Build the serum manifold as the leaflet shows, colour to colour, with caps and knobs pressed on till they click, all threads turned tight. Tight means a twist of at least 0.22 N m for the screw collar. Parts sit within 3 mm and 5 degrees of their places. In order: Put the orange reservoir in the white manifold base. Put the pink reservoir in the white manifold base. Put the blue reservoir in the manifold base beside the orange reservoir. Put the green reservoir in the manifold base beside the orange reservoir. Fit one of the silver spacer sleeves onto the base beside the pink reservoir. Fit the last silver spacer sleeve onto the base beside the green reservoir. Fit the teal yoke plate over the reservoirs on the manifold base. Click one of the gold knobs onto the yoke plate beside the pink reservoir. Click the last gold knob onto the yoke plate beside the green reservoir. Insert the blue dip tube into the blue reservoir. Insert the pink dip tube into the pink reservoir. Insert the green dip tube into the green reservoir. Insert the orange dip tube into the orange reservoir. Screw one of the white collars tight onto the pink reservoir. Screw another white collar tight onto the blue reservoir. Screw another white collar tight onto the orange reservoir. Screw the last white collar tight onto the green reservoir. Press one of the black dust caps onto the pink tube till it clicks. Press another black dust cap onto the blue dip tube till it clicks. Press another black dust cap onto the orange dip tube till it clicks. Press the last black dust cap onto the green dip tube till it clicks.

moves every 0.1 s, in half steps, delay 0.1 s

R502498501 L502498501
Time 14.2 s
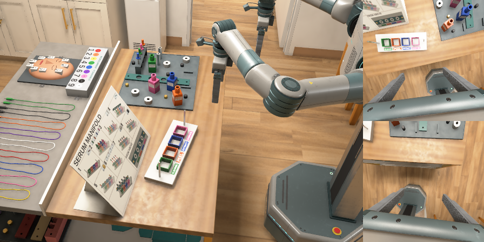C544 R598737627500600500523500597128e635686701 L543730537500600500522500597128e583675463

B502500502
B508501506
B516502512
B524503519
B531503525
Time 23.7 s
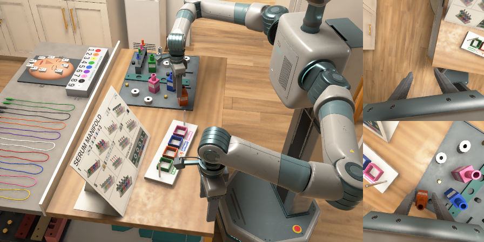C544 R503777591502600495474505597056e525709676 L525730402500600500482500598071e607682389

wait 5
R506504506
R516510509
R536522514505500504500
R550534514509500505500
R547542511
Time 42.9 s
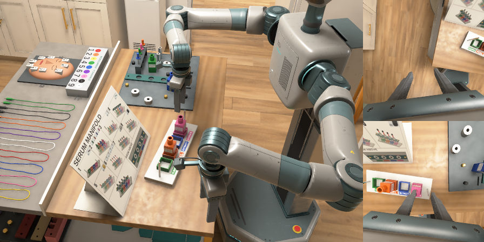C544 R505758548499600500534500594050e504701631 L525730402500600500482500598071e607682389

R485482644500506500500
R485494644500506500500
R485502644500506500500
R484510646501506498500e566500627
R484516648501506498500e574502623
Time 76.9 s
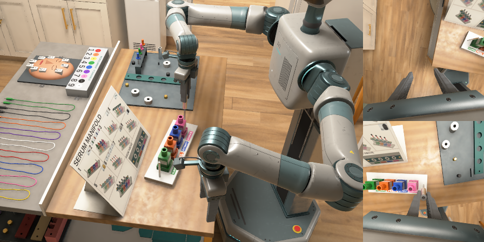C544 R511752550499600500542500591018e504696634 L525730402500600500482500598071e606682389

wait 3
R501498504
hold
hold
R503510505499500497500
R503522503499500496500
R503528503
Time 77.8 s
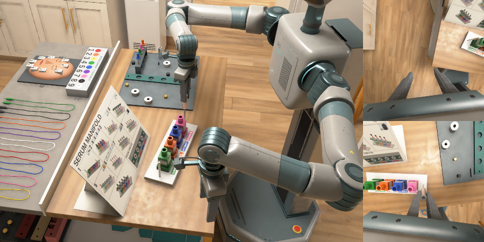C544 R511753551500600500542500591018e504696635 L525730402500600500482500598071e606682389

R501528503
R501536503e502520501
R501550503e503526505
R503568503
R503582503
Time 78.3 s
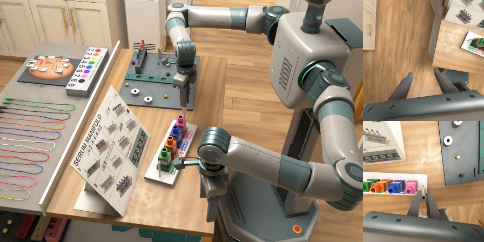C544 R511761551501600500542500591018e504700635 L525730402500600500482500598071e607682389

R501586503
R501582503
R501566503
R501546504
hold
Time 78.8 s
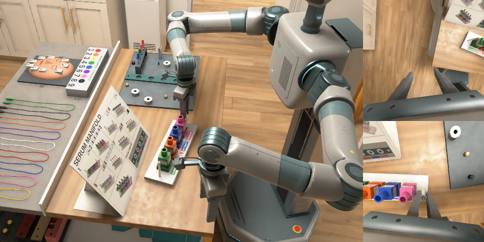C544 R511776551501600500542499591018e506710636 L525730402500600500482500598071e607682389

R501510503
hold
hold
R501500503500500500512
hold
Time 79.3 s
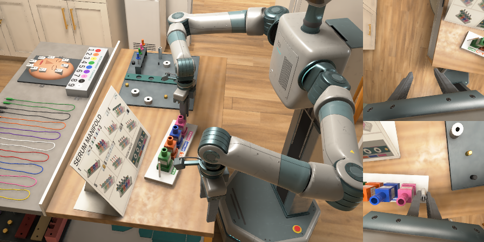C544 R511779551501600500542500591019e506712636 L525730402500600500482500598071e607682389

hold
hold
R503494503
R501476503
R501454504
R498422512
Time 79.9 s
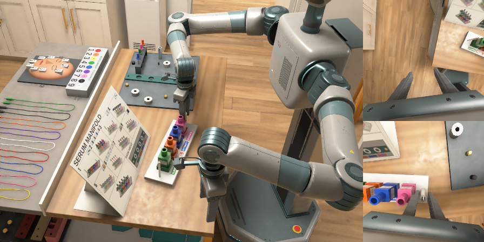C544 R511778551501600500542499591030e506712636 L525730402500600500482500598071e607682389

R497400528
R489404560
R480422594500502500500
R473450622500504500500
R470470637500504500506
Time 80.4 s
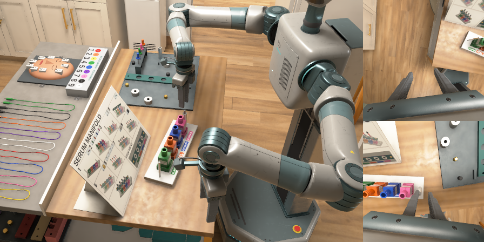C544 R509762558501600500543500591030e507702643 L525730402500600500482500598071e607682389

R469484641e557482628
R469492641500502500500
R469496641500504500500
R471500642
R471504642
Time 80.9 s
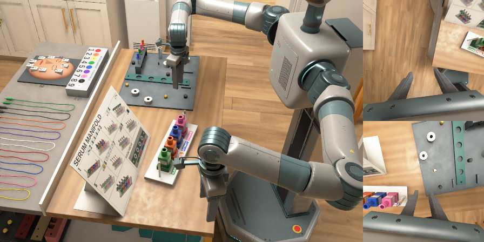C544 R503758585501600499545500590036e519698669 L525730402500600500482500598071e607682389

R470508644502504501500
R468510643
R468510643501504503500
R469512641
R469512641e579490568
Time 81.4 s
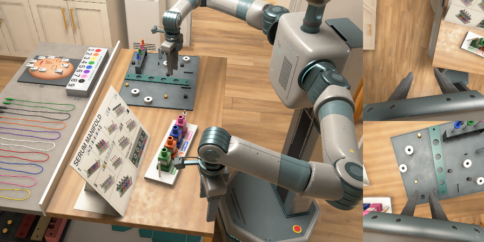C544 R497760613501600499547500589036e535699689 L525730402500600500482500598071e607682389

R469514641502502501500
R469514641502504501500
R467516641
R469518641501504503500
R469518641
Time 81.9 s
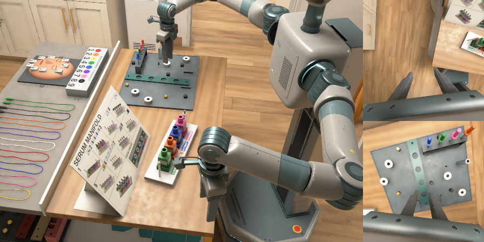C544 R490763641501600499548500588036e551697701 L525730402500600500482500598071e606682389

R471518640501504503500
R470518639
R470520637502504501500
R469520633
R472518625
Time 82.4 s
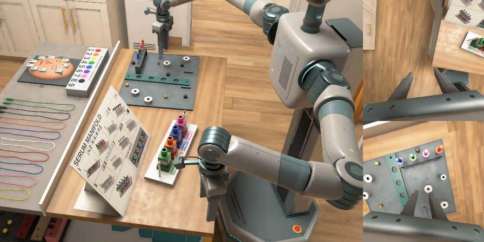C544 R484767668500600499550501587036e560697706 L525730402500600500482500598071e606682389

R478514600501502503500
R487510573
R493504542
hold
hold
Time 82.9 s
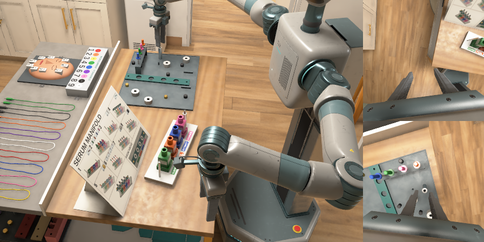C544 R480770687500600499551501586036e563698708 L524730402500600500482500598071e606682389

hold
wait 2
R503498499
R503498497
hold
hold
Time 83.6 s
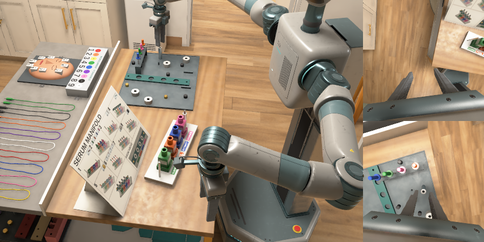C544 R479770688499600500551501586036e563698708 L524730402500600500482500598071e606682389

hold
R503498499
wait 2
R500516500
R499536502501502498500e485504493
R499552502
R499554502
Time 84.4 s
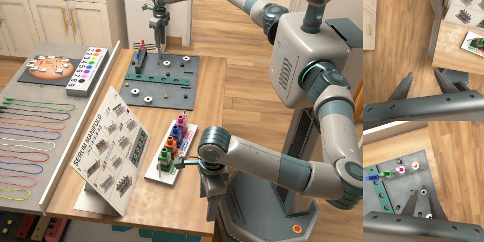C544 R479774688500600500552500586036e562698707 L525730402500600500482500598071e606682389

R500548500
R502538501
R502524501
R502512501500500500479
hold
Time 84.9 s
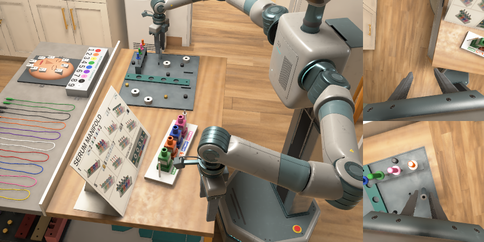C544 R479782688500600500552500585034e561700707 L524730402500600500482500598071e606682389

R503498499
hold
R503498499500500500496
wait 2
R502476501
R502452494
R504428470
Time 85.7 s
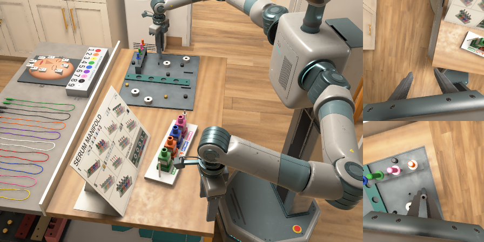C544 R479782688501600500552500585018e561700706 L524730402500600500482500598071e606682389

R505420439
R505428399
R507442376
R508458360
R509466356e443498467
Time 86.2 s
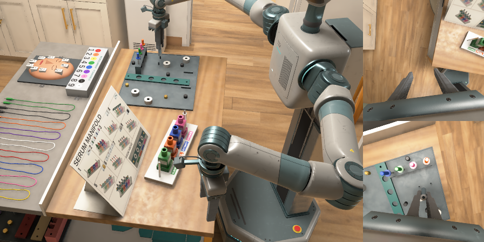C544 R479769675500600500552500585018e559698706 L525730402500600500482500598071e606682389

R510470354e440494464
R510472352e436498458
R508474351e426498449
R508476351e426506444
R508476351e423502439
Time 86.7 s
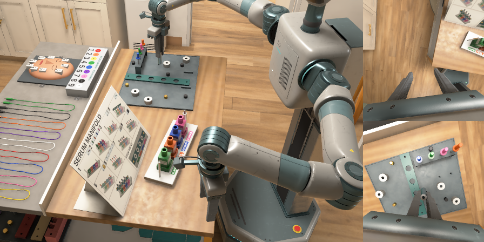C544 R480763646500600500552500585018e547697699 L524730402500600500482500598071e606682389

R508478351
R510478352
R510478352499498502500
R508478351
R510480352
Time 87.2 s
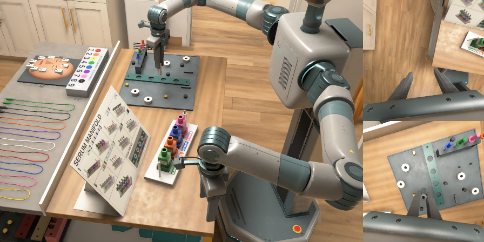C544 R481759617500600500552499585018e531697685 L524730402500600500482500598071e606682389

R510482352
R508482351498500499500e424494385
R508482351e430492385
R508482351
R510484352
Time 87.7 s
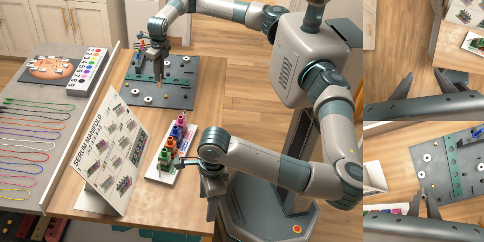C544 R482755587500600500551500586018e516697665 L524730402500600500482500598071e607682389

R510484352
R508484353
R508484353
R508484353
R510486352
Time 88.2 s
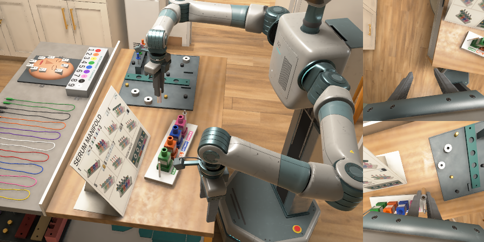C544 R483753557500600500552499586018e505695639 L524730402500600500482500598071e607682389

R510488352
R510488352
R508488353
R508490353
R508490353
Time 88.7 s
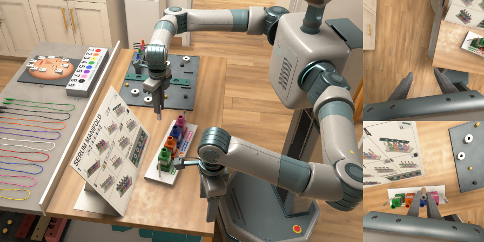C544 R484751531501600500552499586018e501693610 L525730402500600500482500598071e607682389

R510492352
R510494352
R510496354
R508502360
R507506368
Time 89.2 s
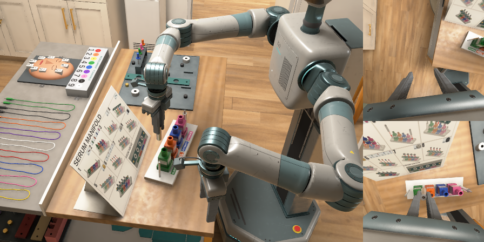C544 R485749498501600500552499586018e506691580 L525730402500600500482500598071e607682389

R506512397
R504516428
R502512463
hold
hold
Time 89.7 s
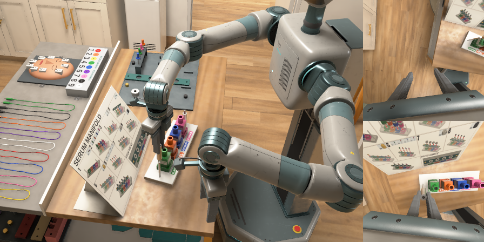C544 R486752477500600500552500586018e515691558 L525730402500600500482500598071e606682389

hold
hold
hold
hold
hold
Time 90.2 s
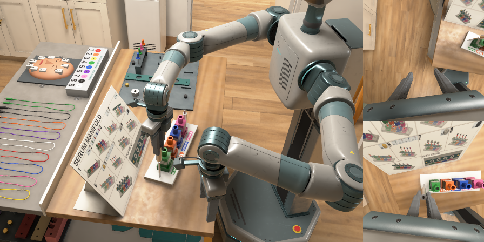C544 R486752477500600500551500586018e516691557 L524730402500600500482500598071e606682389

R504498508
hold
hold
hold
hold
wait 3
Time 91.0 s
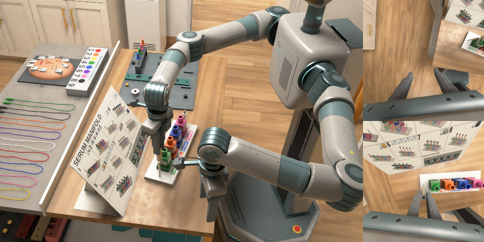C544 R486752477500600500551500586018e515691558 L525730402500600500482500598071e606682389

R501508503
R501518503498500499500
R501526503
R503526503
R503536505
R503550505
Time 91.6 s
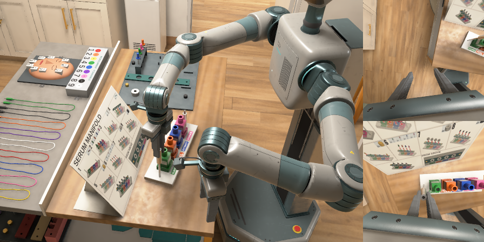C544 R486757477500600499551500586018e515693558 L524730402500600500482500598071e606682389

R503568505
R501582503
R501586503
R503582503
R503564503
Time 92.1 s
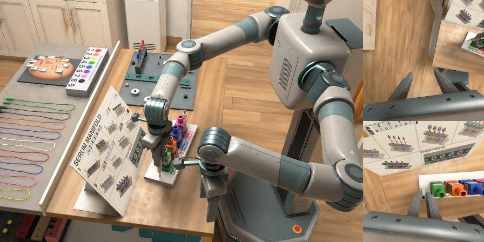C544 R486769477501600499552500586018e515701558 L525730402500600500482500598071e606682389

R503544503
hold
hold
hold
hold
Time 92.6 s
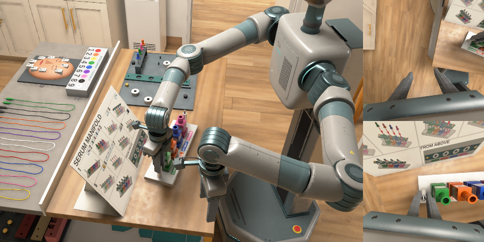C544 R486779477500600499551501586018e516706558 L525730402500600500482500598071e606682389

R501498503500500500512
hold
hold
R503498503
R503494503
R503476503
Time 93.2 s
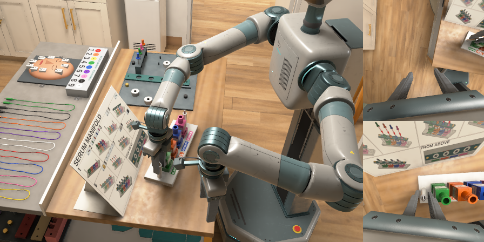C544 R486779477501600499551500586030e516706558 L525730402500600500482500598071e606682389

R503452505
R501420515500498500500
R501396530
R499394563500494500500
R497408594500494500500
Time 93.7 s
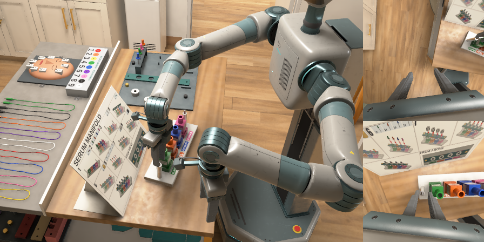C544 R486767479500600499551500586030e514700560 L525730402500600500482500598071e606682389

R494436622500492500500
R493458639501490498500
R493478645501490498500
R494492647501490498534
R494502649501490498500
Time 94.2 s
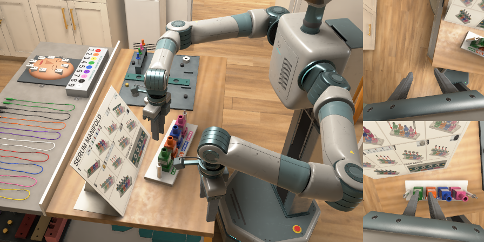C544 R484756503500600499545501589030e505694584 L524730402500600500482500598071e606682389

R494510649503490499500
R494516649503488499500
R494520647502490501500
R494522647500490500500
R494524647500490500500
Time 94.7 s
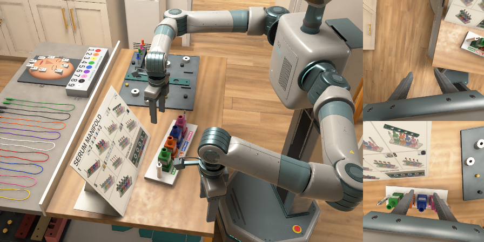C544 R483758532500600499539501592064e501696613 L525730402500600500482500598071e607682389

R494526647501490498500
R493528645503490499500
R493530645503490499500
R494532643502490501500
R494532643500490500500
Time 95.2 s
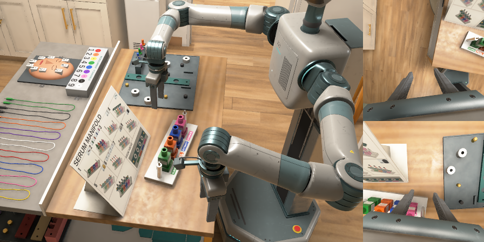C544 R481763557500600499533501594064e505699640 L525730402500600500482500598071e607682389

R494534643500490500500
R494534643500490500500
R494536643502490501500
R494538643502490501500
R494540643502490501500
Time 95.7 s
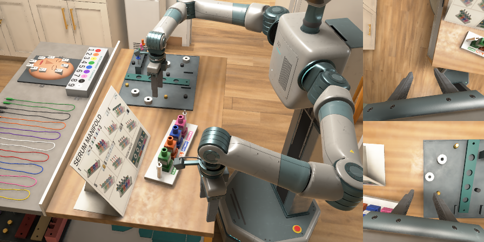C544 R480770585499600499526501596064e516703663 L525730402500600500482500598071e607682389

R492538642500490500500
R494540641500490500500
R494540641500490500500
R493542639501490503500
R494542635501490503500
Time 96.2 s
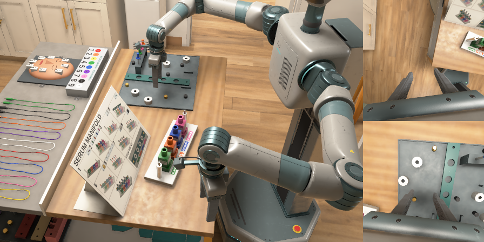C544 R478779616500600499519501598064e529705682 L525730402500600500482500598071e607682389

R493538624501490503500
R496532602
R497522575
R499512542500498500500
R500504521e503494503
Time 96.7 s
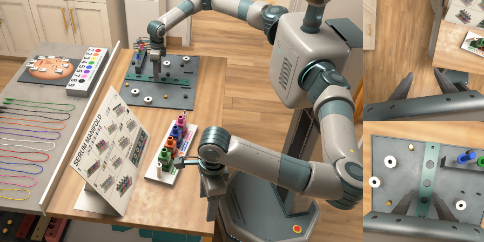C544 R477786637499600500514501599064e541706693 L525730402500600500482500598071e606682389

hold
hold
hold
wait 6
R501500498
R501500496
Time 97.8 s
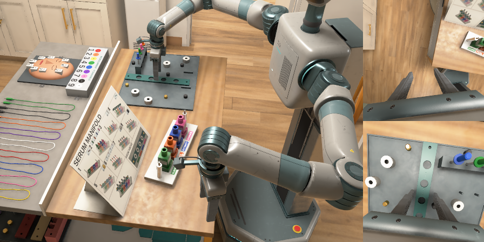C544 R477787638499600500513501599064e542705694 L524730402500600500482500598071e606682389

hold
R503498499
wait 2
R502512501501500498500
R501526498
R501536498
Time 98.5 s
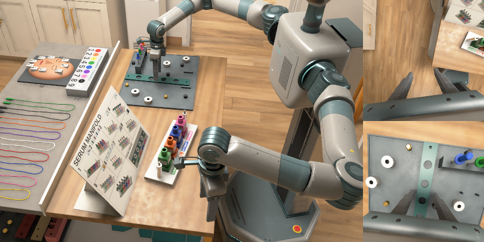C544 R477787638499600500513501599064e541705693 L525730402500600500482500598071e607682389

R501536498
R502524501
R504512501500500500460
R504502501500500500460
R502498501500500500460
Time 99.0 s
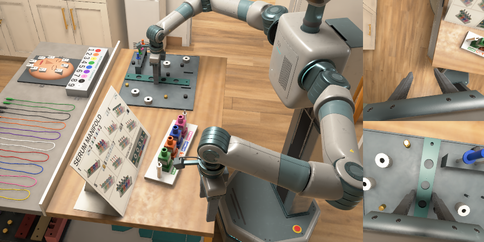C544 R477793638500600500513500599047e540707692 L524730402500600500482500598071e606682389

R502498501500500500490
R502498501500500500490
R502498501500500500490
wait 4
R502474501
R502448501
R502410492500498500500
R504382480500494500500
